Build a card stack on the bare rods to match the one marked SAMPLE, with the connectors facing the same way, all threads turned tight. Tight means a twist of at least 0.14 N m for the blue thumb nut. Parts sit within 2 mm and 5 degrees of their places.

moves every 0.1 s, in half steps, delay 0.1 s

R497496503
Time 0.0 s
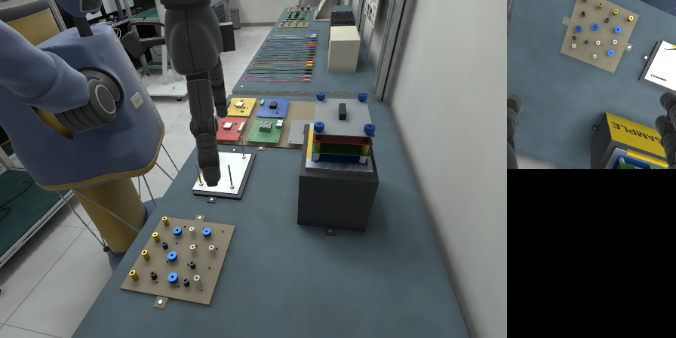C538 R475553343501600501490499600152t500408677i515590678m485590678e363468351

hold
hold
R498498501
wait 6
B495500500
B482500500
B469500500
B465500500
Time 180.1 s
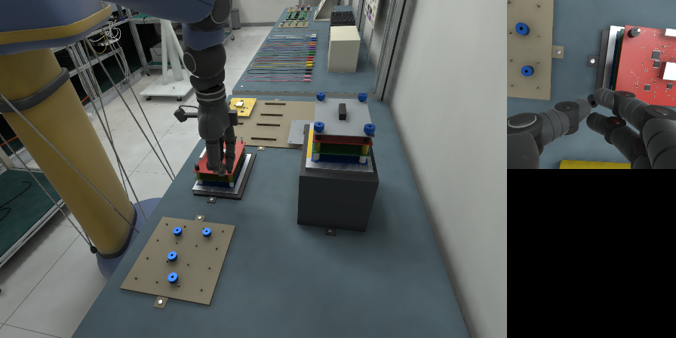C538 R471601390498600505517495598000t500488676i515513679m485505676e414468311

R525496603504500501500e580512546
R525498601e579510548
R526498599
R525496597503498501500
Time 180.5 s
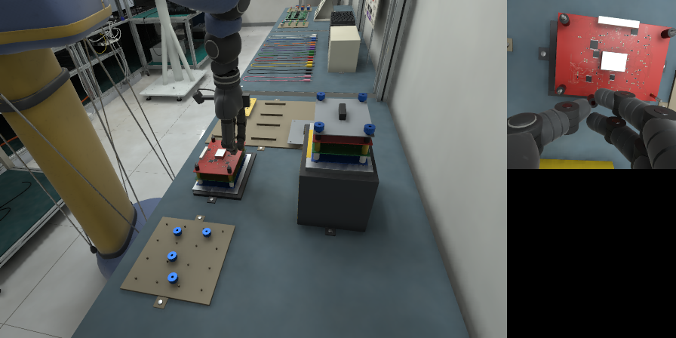C538 R477601413498600507517493598000t500488676i515513679m485505676e433470323

R522496594504498501500
R517496572
R511498547
R504498524
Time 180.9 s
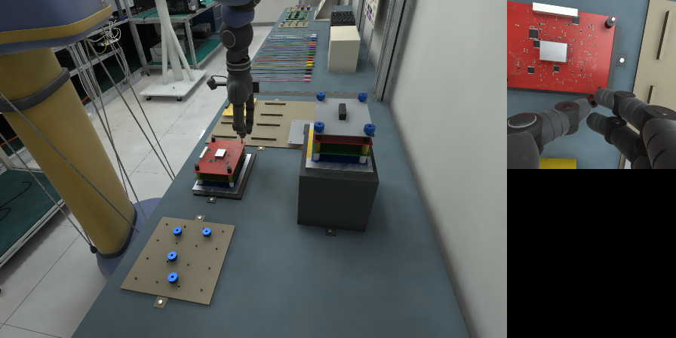C538 R482601430497600509516492598000t500488676i515513679m485505676e444474333

hold
hold
hold
hold
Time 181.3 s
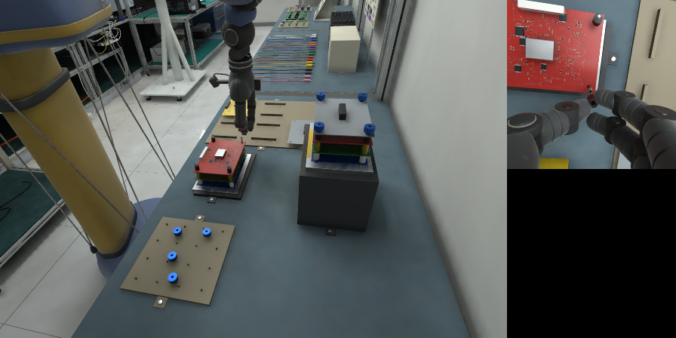C538 R483601432497600509516491598000t500488676i515513679m485505676e445474333

R496500501
R492502502502500499500e494498496
R490504501503500501500
R492504501
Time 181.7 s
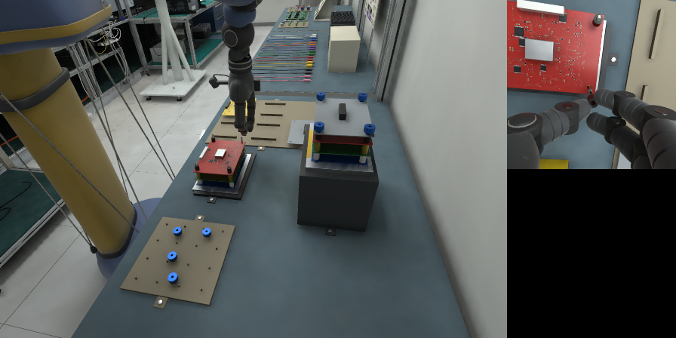C538 R482602432497599510516491598000t500488676i515513679m485505676e444473333

R492506502
R494508502
R496508501
R499508503
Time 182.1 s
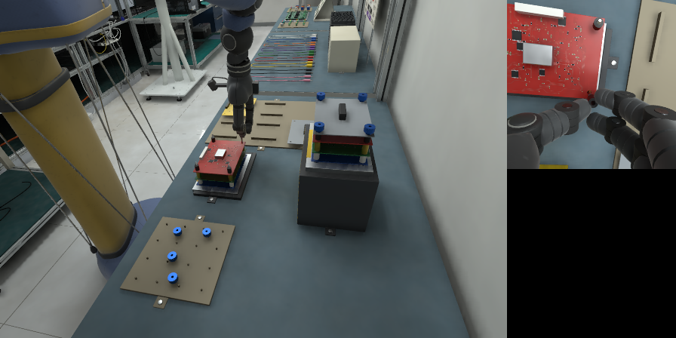C538 R481604432497599510516490598000t500488676i515513679m485505676e444475333

R499506503
R498506501
R498508501
R499508503
